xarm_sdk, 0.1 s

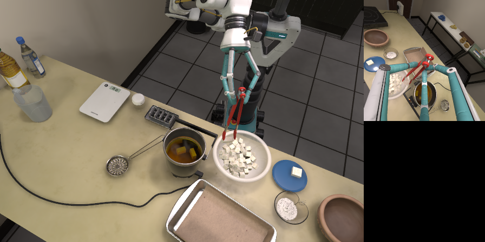R 719 -179 449, 74 19 -65, 25 -97 -1, 11, tips 0 -27 198, 4 2 198, -4 3 199. Base. Camera 1233 -253 1040, -57 -9 -82, -20 98 3
arm.set_servo_cartesian([718.8, -179.3, 448.9, -179.5, -49.6, 13.9])
arm.set_gripper_position(54)
arm.move_thumb(0.0, -26.8, 198.4)
arm.move_index(3.9, 2.3, 198.2)
arm.move_middle(-3.6, 2.7, 199.2)
base.move(0.0, 0.0, 0.0)

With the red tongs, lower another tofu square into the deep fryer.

arm.set_servo_cartesian([725.7, -246.9, 455.5, -179.9, -49.9, 20.3])
arm.set_gripper_position(92)
arm.move_thumb(0.0, -11.0, 194.5)
arm.move_index(-14.9, -8.3, 189.2)
arm.move_middle(17.2, -9.9, 188.4)
base.move(0.0, -0.2, 0.0)
